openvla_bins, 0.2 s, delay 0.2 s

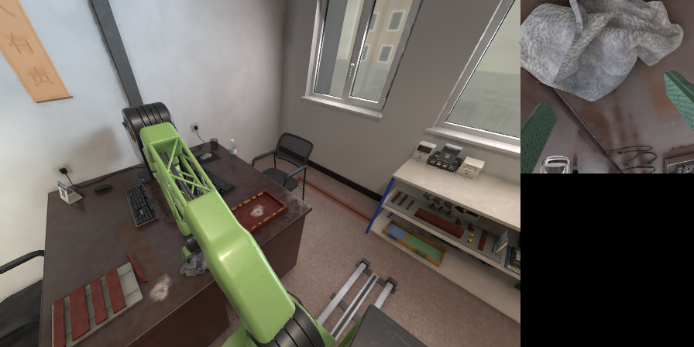R -324 406 981, -25 59 77, -80 32 -51, 104. Base. Camera 979, 0 -81 -58

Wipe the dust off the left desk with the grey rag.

128 128 128 128 128 128 255 128 128 128
